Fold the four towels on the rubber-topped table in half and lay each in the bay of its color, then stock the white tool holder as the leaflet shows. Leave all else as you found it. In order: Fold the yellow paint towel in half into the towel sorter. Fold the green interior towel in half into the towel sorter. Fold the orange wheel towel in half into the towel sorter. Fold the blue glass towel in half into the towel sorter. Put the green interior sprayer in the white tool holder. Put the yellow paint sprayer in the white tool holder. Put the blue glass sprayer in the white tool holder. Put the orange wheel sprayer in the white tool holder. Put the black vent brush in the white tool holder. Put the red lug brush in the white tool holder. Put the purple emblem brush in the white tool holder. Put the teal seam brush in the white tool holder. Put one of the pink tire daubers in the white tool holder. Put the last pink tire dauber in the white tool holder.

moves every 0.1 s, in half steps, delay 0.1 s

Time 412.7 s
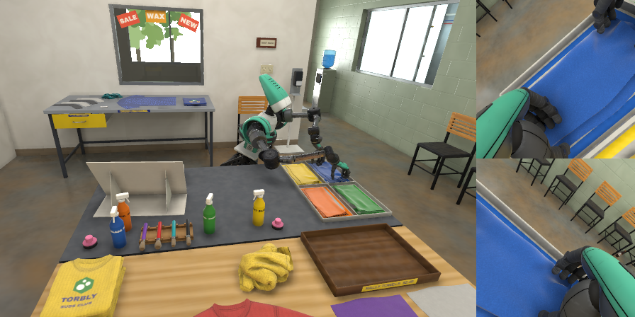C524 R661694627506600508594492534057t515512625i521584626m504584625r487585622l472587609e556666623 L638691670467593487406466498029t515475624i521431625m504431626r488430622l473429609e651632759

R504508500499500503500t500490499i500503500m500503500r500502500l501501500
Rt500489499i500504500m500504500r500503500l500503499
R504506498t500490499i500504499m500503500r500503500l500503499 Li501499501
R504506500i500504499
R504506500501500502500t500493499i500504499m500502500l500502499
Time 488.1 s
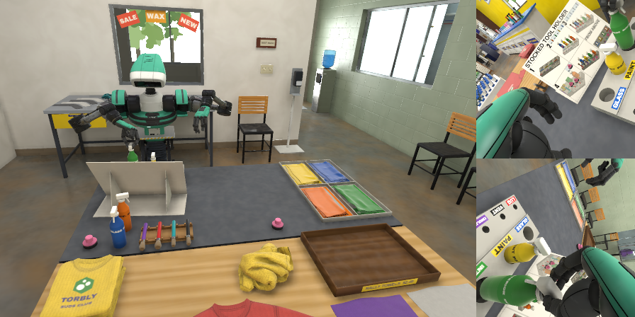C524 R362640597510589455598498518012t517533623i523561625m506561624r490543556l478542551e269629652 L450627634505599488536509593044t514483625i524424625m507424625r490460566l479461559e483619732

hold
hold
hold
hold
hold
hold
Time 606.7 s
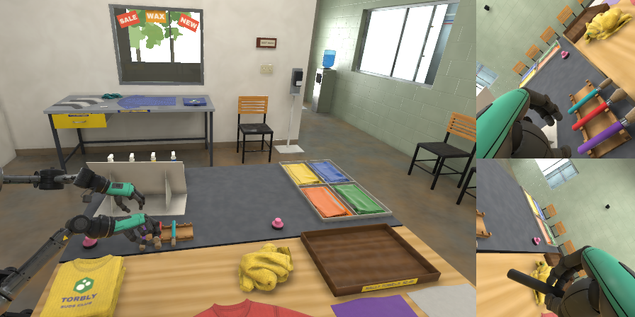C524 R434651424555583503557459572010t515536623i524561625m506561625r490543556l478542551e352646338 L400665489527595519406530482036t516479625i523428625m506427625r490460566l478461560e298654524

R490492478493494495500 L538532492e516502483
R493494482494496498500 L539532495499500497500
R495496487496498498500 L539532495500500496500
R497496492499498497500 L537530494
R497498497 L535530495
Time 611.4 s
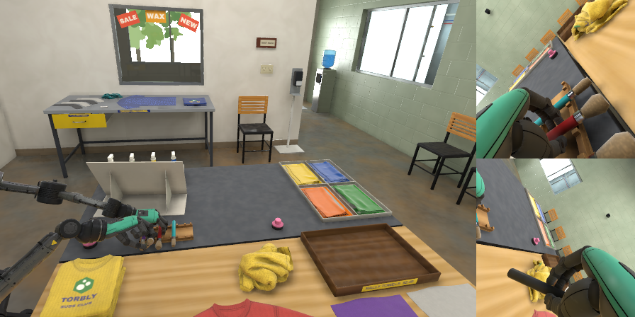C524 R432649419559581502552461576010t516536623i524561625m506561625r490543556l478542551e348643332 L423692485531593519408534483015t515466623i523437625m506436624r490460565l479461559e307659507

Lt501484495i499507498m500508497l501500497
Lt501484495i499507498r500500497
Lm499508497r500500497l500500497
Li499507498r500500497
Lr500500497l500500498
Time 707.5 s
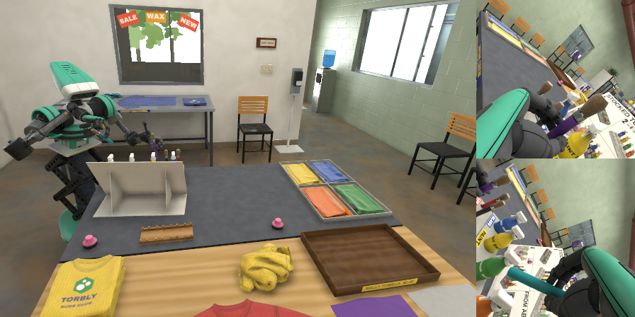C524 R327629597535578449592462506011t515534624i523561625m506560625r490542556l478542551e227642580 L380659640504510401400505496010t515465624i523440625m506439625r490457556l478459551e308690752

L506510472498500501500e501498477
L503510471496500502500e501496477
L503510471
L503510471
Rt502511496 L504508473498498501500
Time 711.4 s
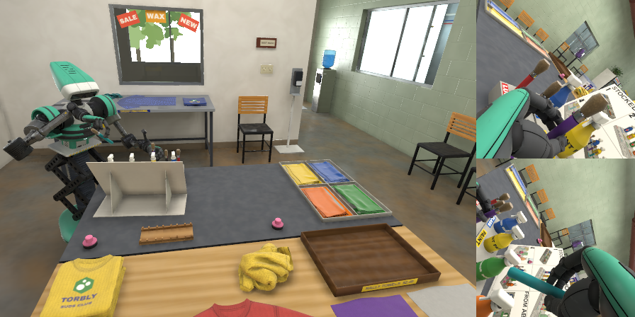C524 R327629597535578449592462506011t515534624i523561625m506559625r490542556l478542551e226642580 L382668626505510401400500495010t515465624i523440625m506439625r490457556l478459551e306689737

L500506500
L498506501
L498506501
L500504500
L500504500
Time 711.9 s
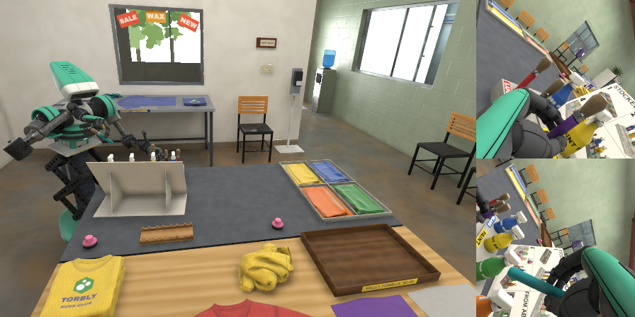C524 R327629597535578449592462506011t515534624i523561625m506559625r490542556l478542551e226642580 L382670626505510401400500495010t515465624i523440625m506439625r490457556l478459551e306689737

hold
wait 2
L500500500
hold
L500502500
L498504501
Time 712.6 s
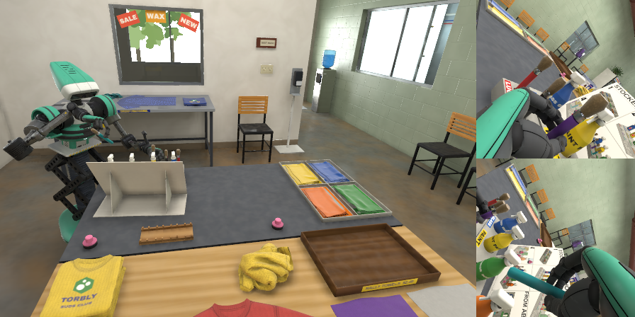C524 R327629597535578449592462506011t515534624i523561625m506559625r490542556l478542551e226642580 L382671626505510401400500495010t515465624i523440625m506439625r490457556l478459551e305689737

Rt501511497m500495498 L498506501
L500506500
L500506500
L500508500
L500510500
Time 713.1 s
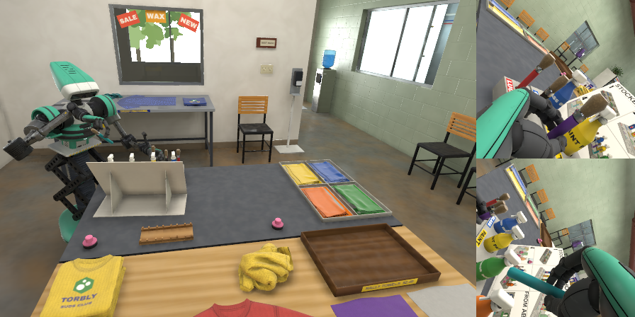C524 R327629597535578449592462506011t515534624i523561625m507559625r490542556l478542551e226642580 L382673625505510401400500495010t515465624i523440625m506439625r490457556l478459551e305690737

L500510500
L498508501
L498508501
L501508502
L501508502
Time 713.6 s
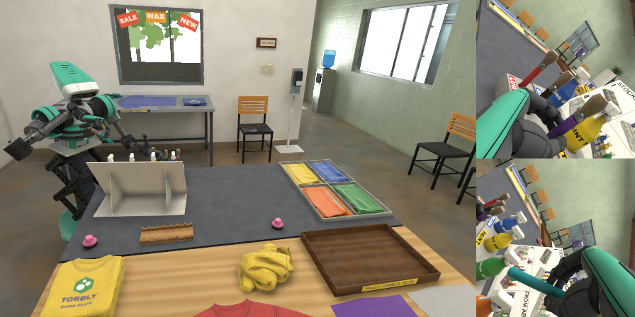C524 R327629597535578449592462506011t515534624i523561625m507559625r490542556l478542551e226642580 L382675625505510401400500495010t515465624i523440625m506439625r490457556l478459551e304690737

L500508500
L498508501
L498506501
L500504500
L500502500
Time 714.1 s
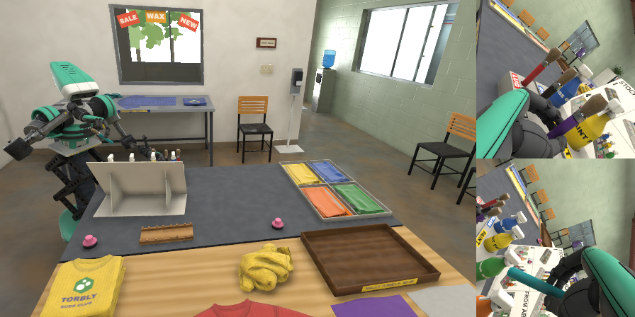C524 R327629597535578449592462506011t515534624i523561625m507559625r490542556l478542551e226642580 L382678626505510401400500495010t515465624i523440625m506439625r490457556l478459551e304691737

hold
L500500500
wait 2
Lt502492498i499504499m500504498
Lt501497499i500501499m500501499
Lt500501500i500499500m500499500
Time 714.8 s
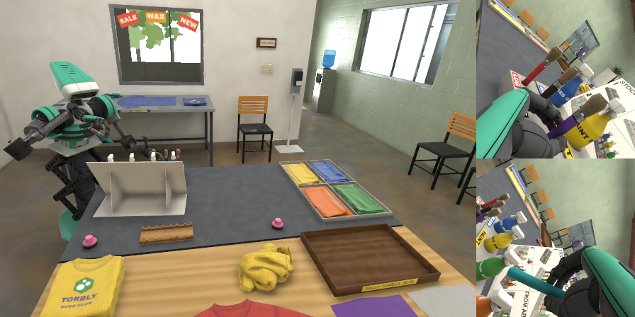C524 R327629597535578449592462506011t515534624i523561625m507559625r490542556l478542551e226642580 L383678625505510401400500495011t516465624i523440625m506439625r490457556l478459551e304691737

Li500499500m500498500
L499500503t500502500i500498500m500498500
Li500498500m500498500
Lt500502500r500501501l500500501
Lt500502500m500500501r500502504
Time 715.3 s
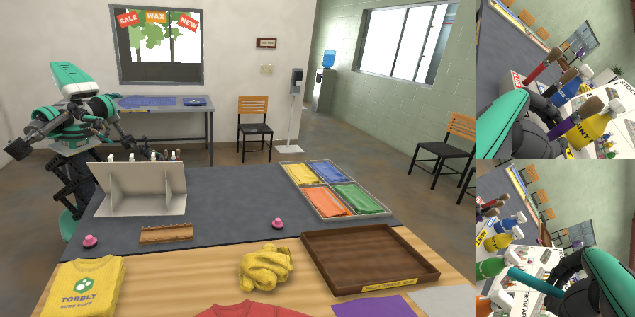C524 R327629597535578449592462506011t515534624i523561625m507559625r490542556l478542551e226642580 L382678626505510401400500495016t515467624i523437625m506436625r490457556l478459551e304691737

Lt500504500i500497500m500498500r500501503l501502505
Lt500504500r500501506l500501503
Ll501502504
Lr500500504l501502503
Lt500503500i500498500m500498500r500500502l501501503
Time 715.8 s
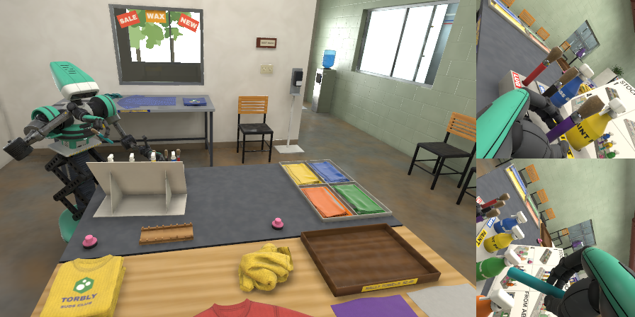C524 R327629597535578449592462506011t515534624i523561625m507559625r490542556l478542551e226642580 L382678626505510401400500495023t515472624i523434625m506434625r490459563l479461556e304691737

Lr500500502
L499498503r500500502
L500496504r500501502l500499501
L499494507
R500500504t502512496m499496498 L498492510l500500501
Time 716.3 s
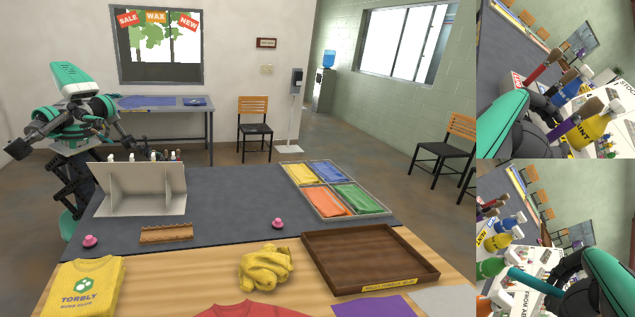C524 R327629597535578449592462506011t515534624i523561625m507559625r490542556l478542551e226642580 L383678626505510401400500495028t515475624i523432625m506432625r490460566l479461559e304691738

R503500510497498499500 L497490515
R505502518494496501500 L497490520
R506504524491496500500 L498490526
R509506529491496500500 L495490530
R510506536489494501500 L495488532e506502537
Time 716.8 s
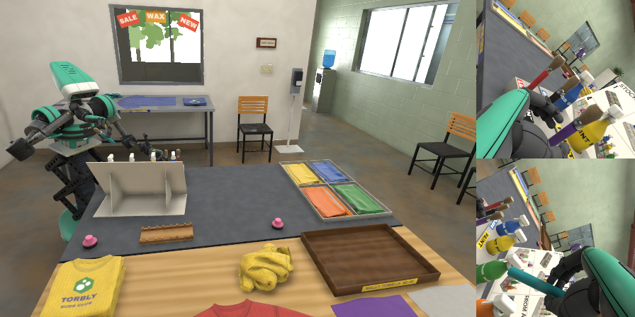C524 R329630601536576446592463510011t515535624i523561625m506560625r490542556l478542551e229643580 L382675632505510401400500495028t515475624i523432625m506432625r490460567l479461560e304692742

R513506541487494500500 L497488533
R515510544485492501500 L497488533
R517512545485492501500 L496488531
R517512545484492500500 L498488530i500499500m500499500
R517512545482490500500 L502488529500502500500
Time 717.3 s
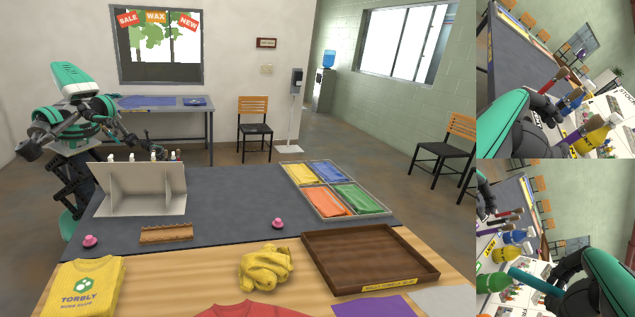C524 R333633612539569439592466521011t515535624i523561625m506560625r490542556l478542551e238645582 L381672640505510401400500495028t515475624i523432625m506432625r490460567l479461560e305692751

R518514542482490500500 L504486525500506500500t500501500
R520514542482490500500 L509484525500510500500
R521514539483490502500 L512484527499512498500m500499500
R520514533483492502500 L517484527499516498500
R519516526484492500500 L519484526500518500500t500501500i500499500
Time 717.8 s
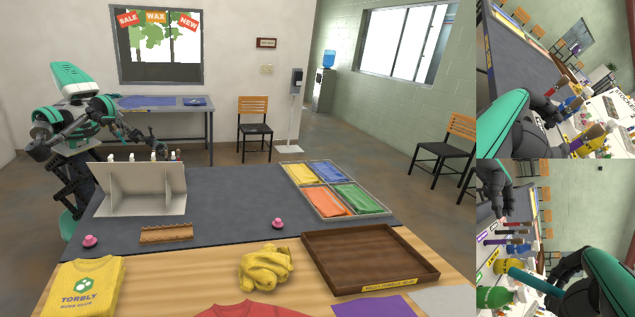C524 R339636622544559432590473534011t515535624i523561625m506560625r490542556l478542551e247646586 L384669647498509400400501502030t515475624i523431625m506431625r490460567l479461560e311687762

R517516518487492500500 L520484525501518502500
R516514512489492501500 L516486521502520499500
R513510507489494501500 L513486511500518500500t500501500m500499500
R511510503491496500500 L510490506500512500500
R507508501495496498500 L517494518503508501500
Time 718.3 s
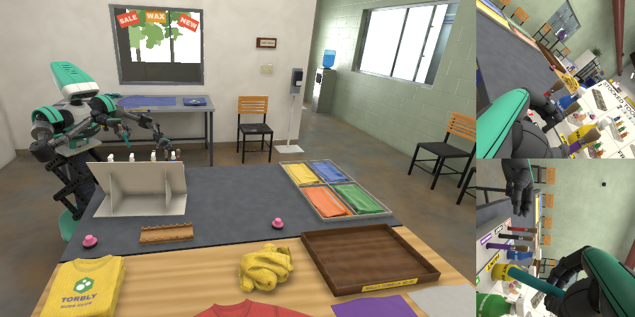C524 R344640626547551428588478543011t515535624i523561625m506560625r490542556l478542551e250648588 L387665651481509402402501519032t515476624i523430625m506430625r490460567l479461560e327661775

R506508499496496500500t501511497m500495499 L521496527
R506506499496498500500 L519494524500506500500
R508508502494498501500 L508498511500510500500i500499500
R514516501491494500500 L516490512502514499500
R522524499487492500500e497500499 L523490517503518501500t500501500m500499500
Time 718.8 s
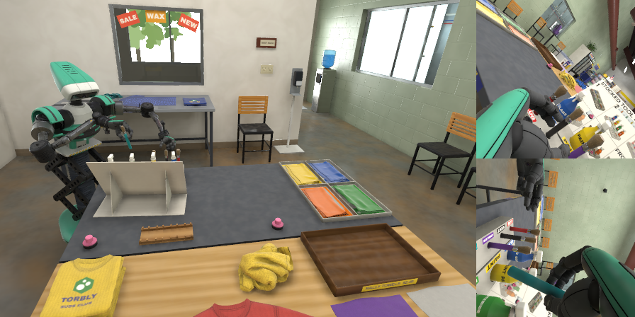C524 R346642626549548427586481547011t515534624i523561625m506560625r490542556l478542551e250648588 L392663657474509404403501526032t515477624i523430625m506429625r490460567l479461560e333638775

R525530500485492501500 L524486519500520500500
R526530502484492500500 L521488518500520500500t500501500i500499500
R526534502484492500500 L519492515501518502500
R526534502485490501500 L516492512501514502500t500501500m500499500
R525534500485492501500 L509494509502510499500
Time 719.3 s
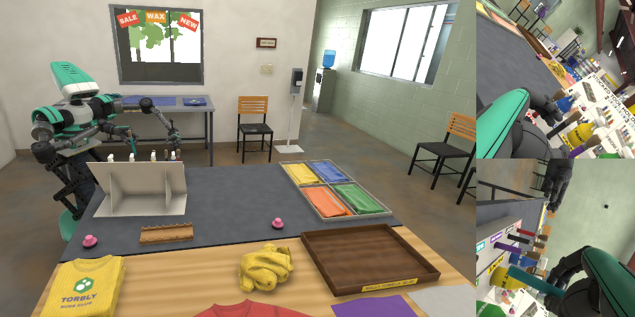C524 R354650626555538425583489555011t515534624i523561625m506560625r490542556l478542551e251650589 L397660661458509410409500542034t515478624i523428625m506428625r490460567l479461560e336628766

R525532500487492500500 L505496504502506499500
R523530501489492501500 L503496501500502500500
R521526500489494501500 L500498500
R516524500491496500500
R512520498493496499500
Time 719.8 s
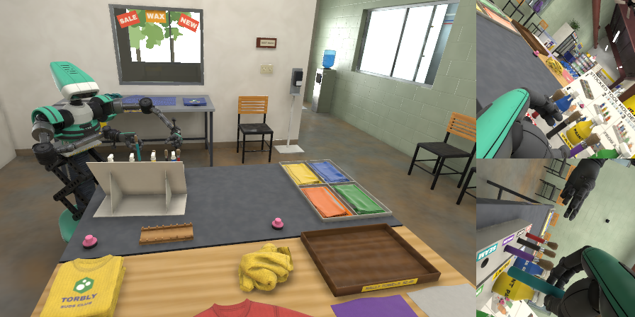C524 R360659626559530425579497561011t515534624i523561625m506560625r490542556l478542551e252652590 L398660662455510411411500546035t514478624i523428625m507427625r490460567l479461560e336627764

R511516499
R510514497497498499500
R508514498
R508514494498498501500
R508510494
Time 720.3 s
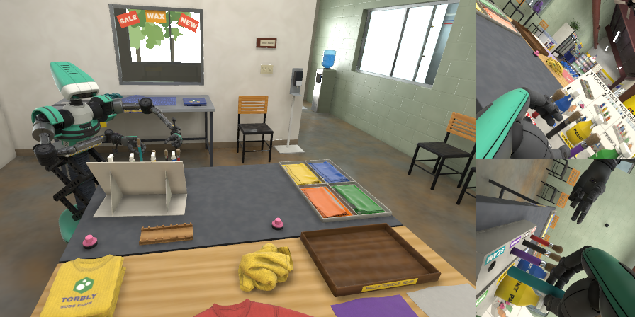C524 R363663625560527425578499563011t515534624i523561625m506560625r490542556l478542551e252654591 L398660662455510411411500545035t514478624i523428625m507427625r490460567l479461560e336627764

R506510494497500499500
R506510494497500499500
R504508495
R503504496
R501502497
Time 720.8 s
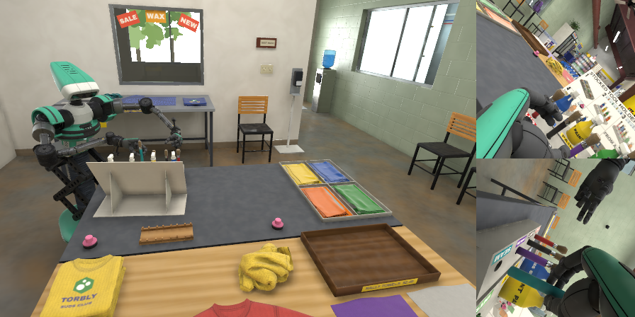C524 R365666623561526425578500563011t515534624i523561625m506560625r490542556l478542551e252655591 L398660662455510411411500545035t514478624i523428625m507427625r490460567l479461560e336627764

hold
R500500500
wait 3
R498500501
R498502501499500503500
R500506500
R500506500501500502500
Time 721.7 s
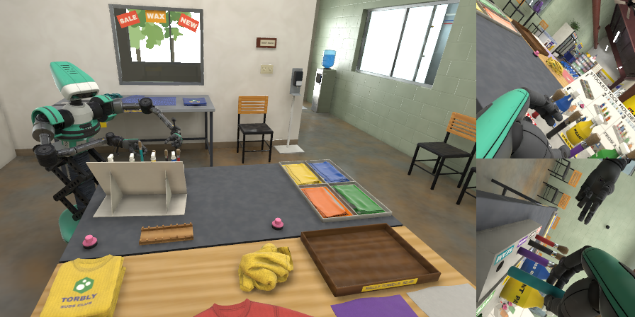C524 R365667623561527425578501563011t515534624i523561625m506560625r490542556l478542551e252655591 L398660662455510411411500545035t514478624i523428625m507427625r490460567l479461560e336627764

R498506501e499494498
R497504499501500502500
R499504498
hold
R500502500501500502500
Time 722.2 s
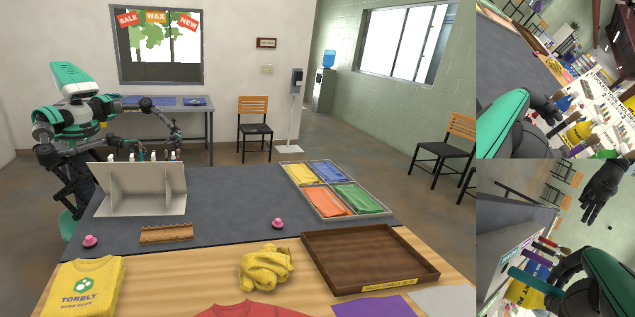C524 R365668623560528425578502563011t515534624i523561625m506560625r490542556l478542551e252655591 L398660662455510411411500545035t514478624i523428625m507427625r490460567l479461560e336627764

hold
hold
R498498501
Rt500511496m500495497
hold
hold
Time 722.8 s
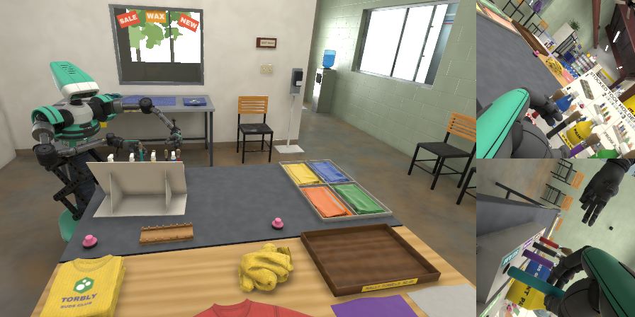C524 R365669623560529425578502563011t515534624i523561625m506560625r490542556l478542551e252655591 L398660662455510411411500545035t514478624i523428625m507427625r490460567l479461560e336627764

hold
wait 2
R500502500
R500504500
R500506500
R500506500
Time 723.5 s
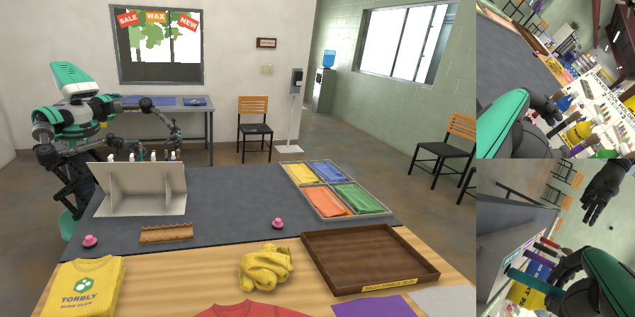C524 R365669623560529425578502563011t515535624i523561625m507560625r490542556l478542551e252655591 L398660662455510411411500545035t514478624i523428625m507427625r490460567l479461560e336627764

R500506500
R498506501
R498506501
R500506500
R500504500
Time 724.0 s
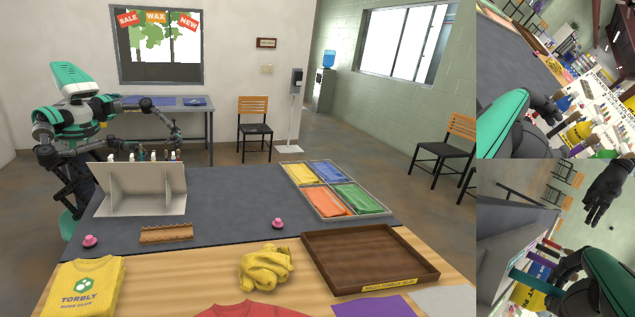C524 R365671623560529425578502563011t515535624i523561625m507560625r490542556l478542551e251656591 L398660662455510411411500545035t514478624i523428625m507427625r490460567l479461560e336627764

R498504501
hold
R500500500
hold
hold
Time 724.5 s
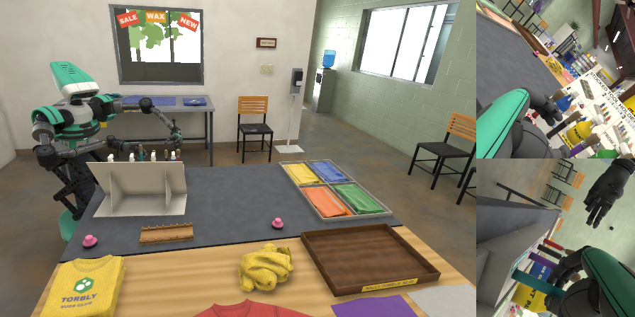C524 R365672623560529425578502563011t515535624i523561625m507560625r490542556l478542551e251656591 L398660662455510411411500545035t514478624i523428625m507427625r490460567l479461560e336627764

R500500500
R500502500
R498504501
R498504501
R500506500
R500508500t502511497
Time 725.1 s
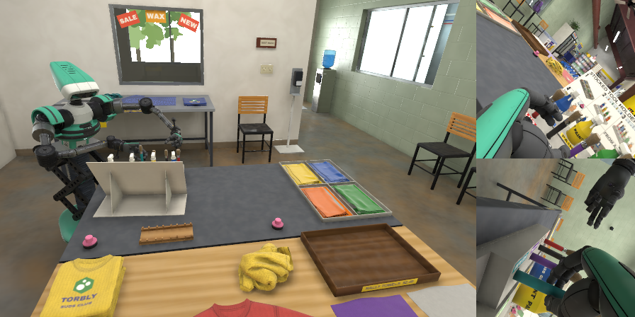C524 R365673623560529425578502563011t515535624i523561625m507560625r490542556l478542551e251657591 L398660662455510411411500545035t514478624i523428625m507427625r490460567l479461560e336627764

R500508500
R500510500
R498510501
R498510501
R500510500
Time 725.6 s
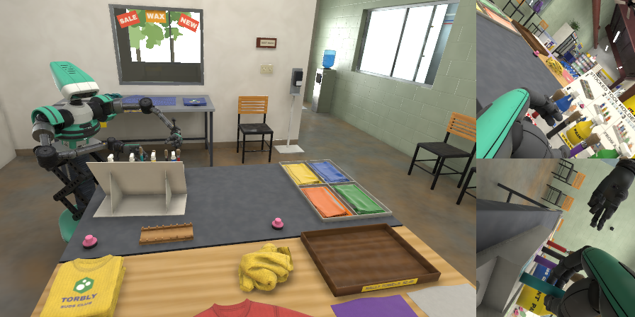C524 R365676623560529425578502563011t515534624i523561625m507560625r490542556l478542551e251658592 L398660662455510411411500545035t514478624i523428625m507427625r490460567l479461560e336627764

R500510500
R500510500
R500510500
R500510500
R500508500
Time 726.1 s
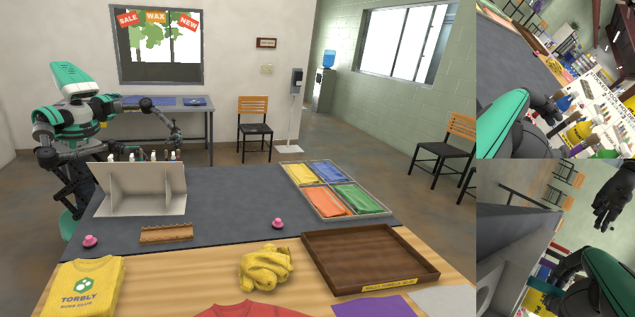C524 R365679623560529425578502563011t515534624i523561625m507560625r490542556l478542551e251659592 L398660662455510411411500545035t514478624i523428625m507427625r490460567l479461560e336627764

R498506501
R498504501
R500502500
R500502500
hold
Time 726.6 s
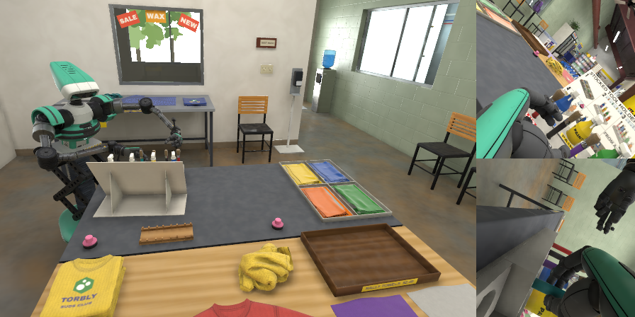C524 R365680623560529425578502563011t515534624i523561625m507560625r490542556l478542551e250660593 L398660662455510411411500545035t514478624i523428625m507427625r490460567l479461560e336627764

hold
hold
Rt500505498i500497499m500497499 L499498503
Rt501500500i500499500m500499500 L499498503501502497500
Rt500499500i500501500m500501500 L498498505500502496500
L498498508501504493500
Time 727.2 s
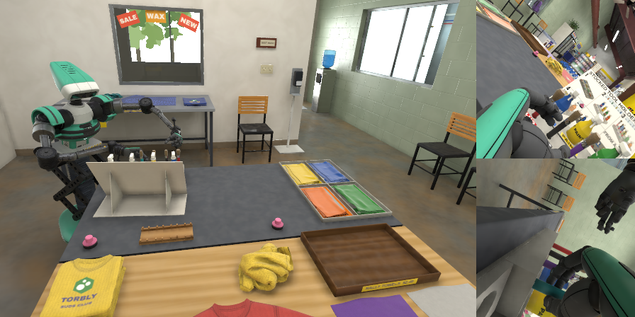C524 R365681623560529425578502563013t516533624i524561625m507560625r490542556l478542551e250660593 L398660662454511412411501546035t514478624i523428625m507427625r490460567l479461560e336627764

Ri500501500m500501500 L497500511500504491500
L498498513501506488500
R499498498t500494500i500506500m500506500r500500501l500500501 L497498515501508488500
Rt500491500i500507500m500507500r500500503l500498504 L496498518501508486500
R498496501t500493500i500505500r500499503l500499503 L495498521502508483500
